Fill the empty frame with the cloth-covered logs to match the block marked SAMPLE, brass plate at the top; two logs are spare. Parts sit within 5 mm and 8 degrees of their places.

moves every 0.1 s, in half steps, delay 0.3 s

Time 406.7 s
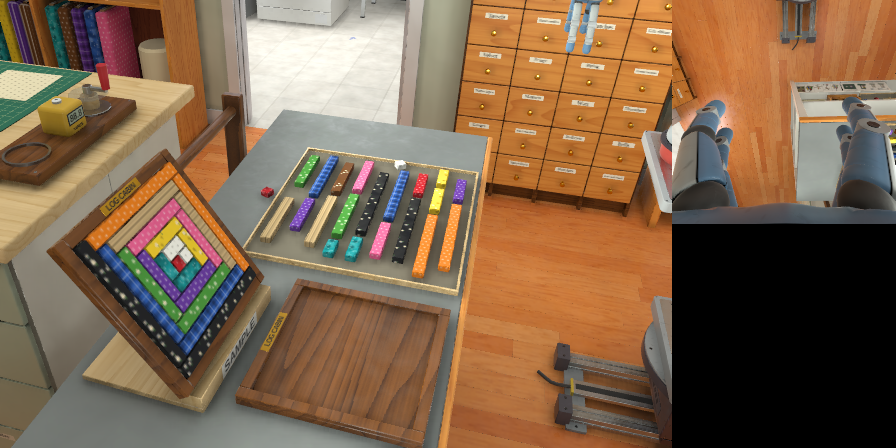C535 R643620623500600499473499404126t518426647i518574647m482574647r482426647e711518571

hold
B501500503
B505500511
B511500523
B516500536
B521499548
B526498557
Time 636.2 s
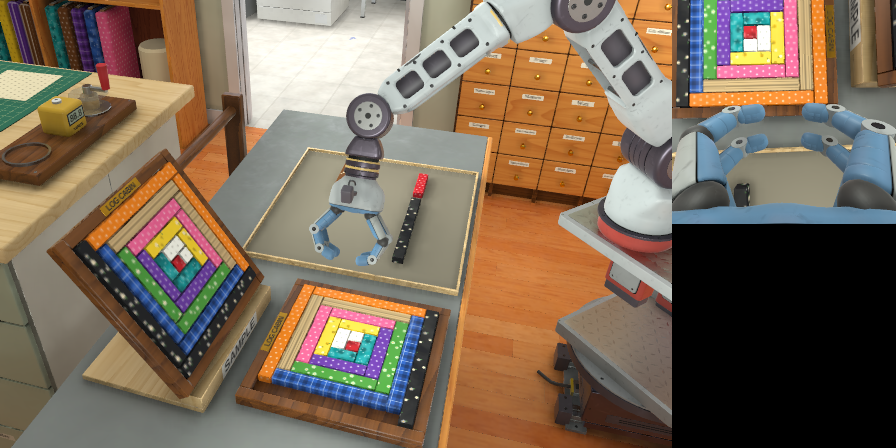C535 R507668468486587452404500528036t518474631i518526631m482527631r482474630e595562515

R567502585
R568504588496498498500
R564508583496498500500
R556512572
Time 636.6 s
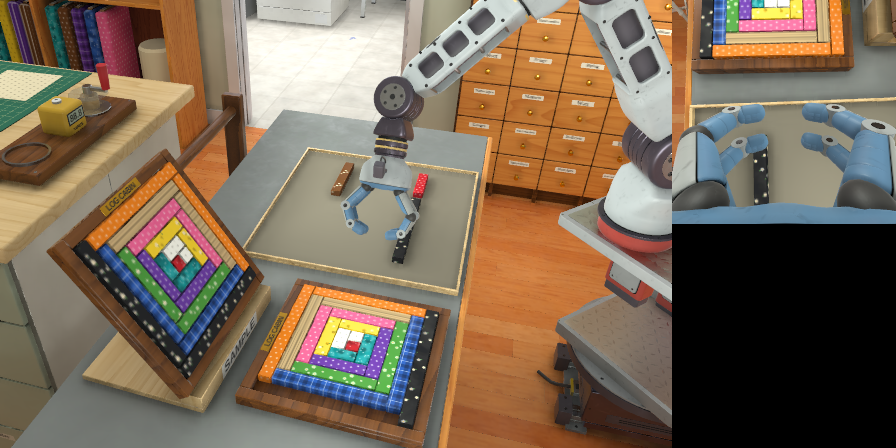C535 R518668484485585449404500528036t518474631i518526631m482527631r482474630e602556522

R544516554498498499500
R526516532
R512516516
R504510505500500500500
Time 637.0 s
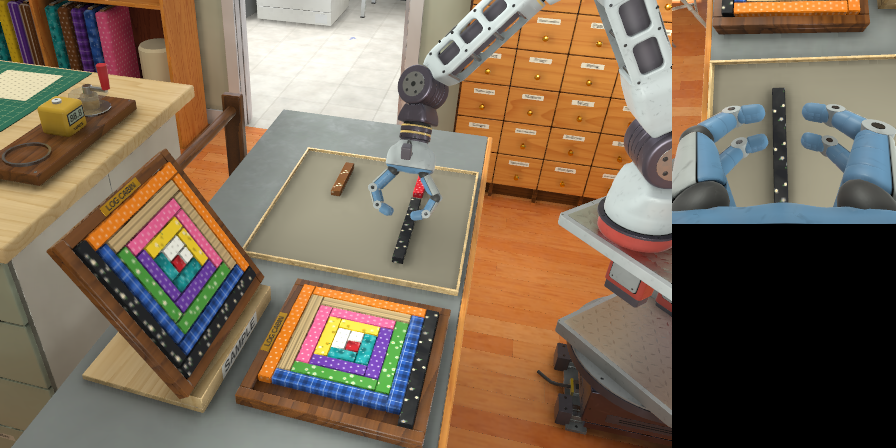C535 R531669501485583447404500527036t518474631i518526631m482527631r482474630e609552530

R501506503
hold
hold
hold
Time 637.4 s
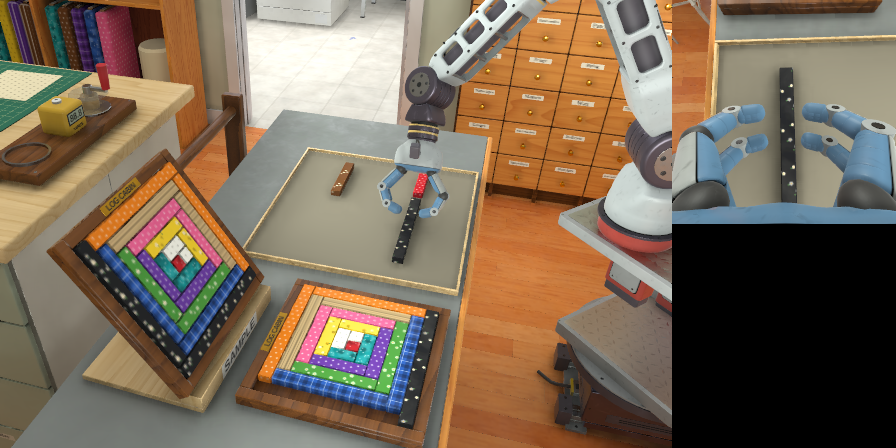C535 R534672505486583446404500526036t518474631i518526631m482527631r482474630e609552533

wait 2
R496516503t500502500i500497500m500497500r500502501
R494530503t500505500i500495500m500495500r500505501
R496538503i500495500m500495500r500505500
R499530502i500495500m500495500r500506500
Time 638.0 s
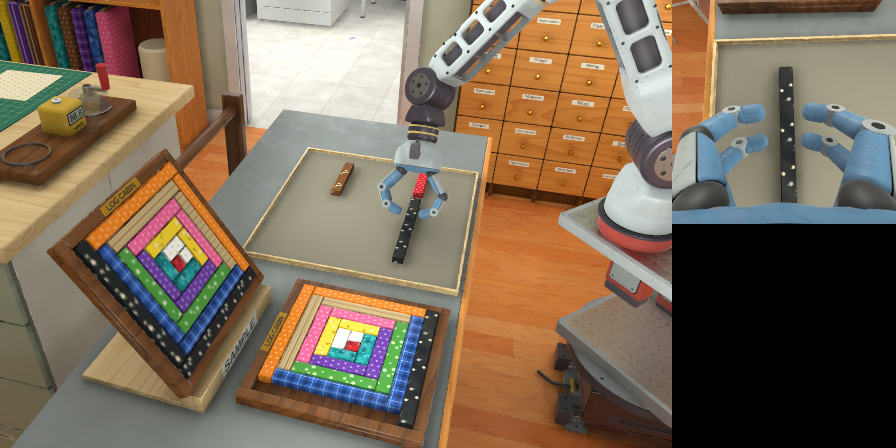C535 R534673505485583446404500527035t518474631i518525631m482526631r482474630e609552533

R500520500t500502500i500495500m500495500r500506500
R500508500t500502500i500495500m500495500r500505500
Rt500503500i500495500m500495500r500505500
Rt500504500i500495500m500495500r500506500
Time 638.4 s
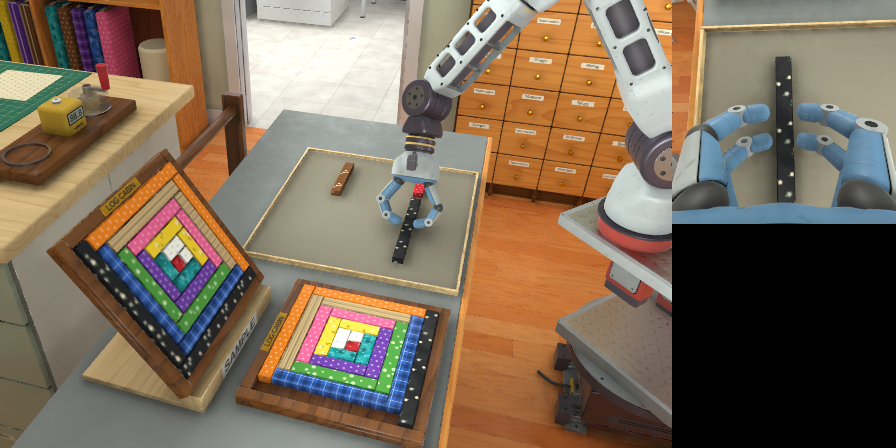C535 R534679506486583446404500527025t518479631i518520631m482521631r482480631e605555533

Rt500504500i500495500m500495500r500505500
Rt500504500i500495500m500499500r500501500
R500502500t500504500i500495500m500499499r500501499
Rt500504500i500495500
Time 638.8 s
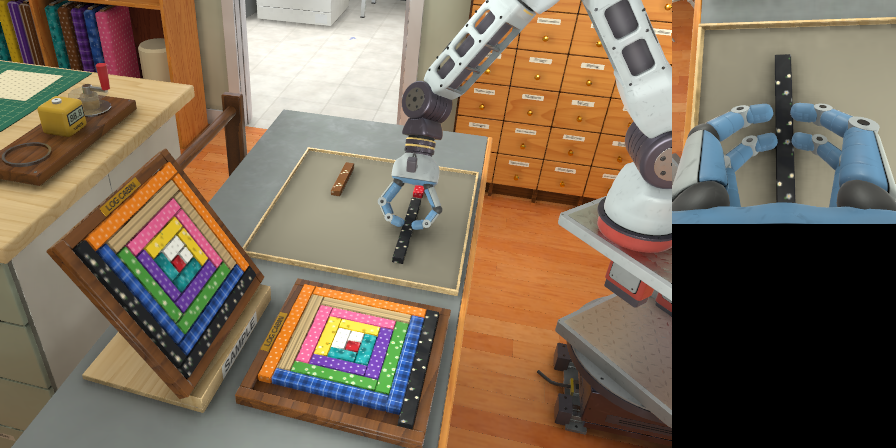C535 R534679506485583446404500527014t518483631i518513631m482516632r482485632e604555533

Rt500504500i500495500
Rt500504500i500495500
Rt500504500
Rt500504499
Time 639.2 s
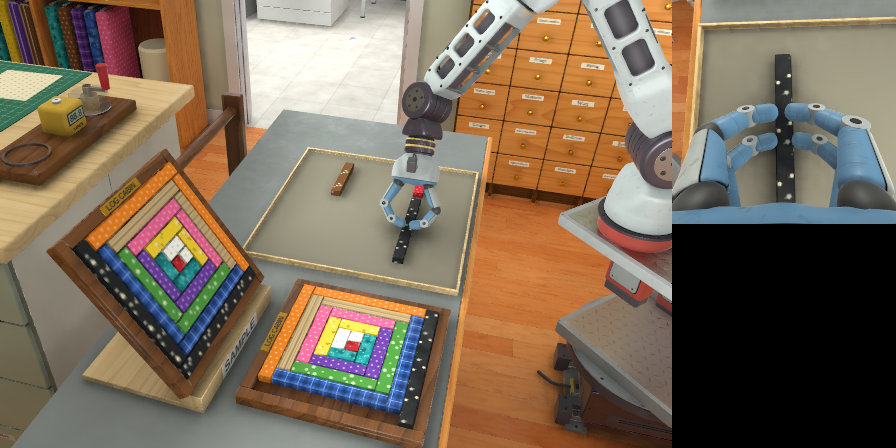C535 R534680506485583446404500527005t518488631i518508631m482516631r482484632e604555533

Rt500504499
Rt500504499
Rt500500499i500497498m500497498r500503498
Rt500500498i500495497m500495497r500505497
R500498500
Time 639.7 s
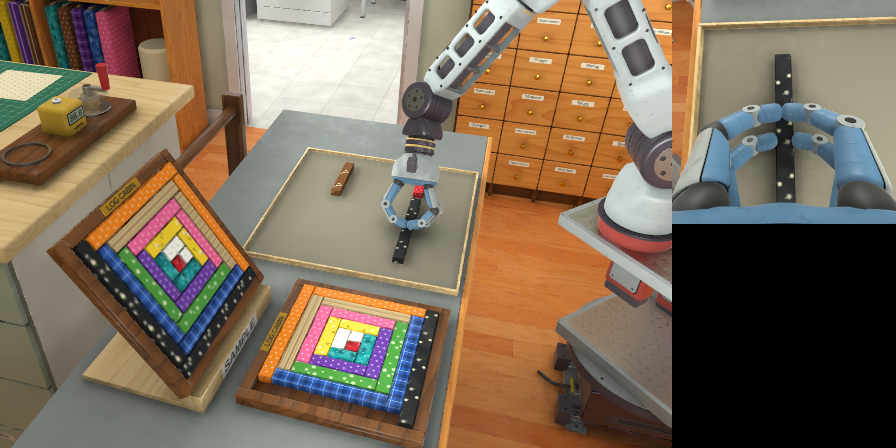C535 R534680506485583446404500527000t518492631i518505632m482516631r482485632e604555533

R500490500m500495498
R499478497t500502499
R491462484499506502500r500505498
R479450463499514502500
R465456435502524501500
R454470413502534501500
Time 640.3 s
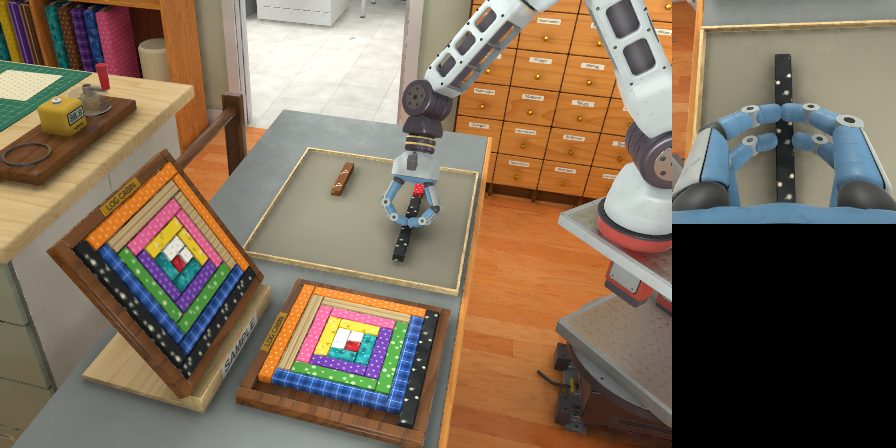C535 R534678506485583446404500527000t518491630i518504630m482516631r482485631e605554533

R449484401500538500500
R448488403499540502500
R451496402499540502500
R453496403499540502500
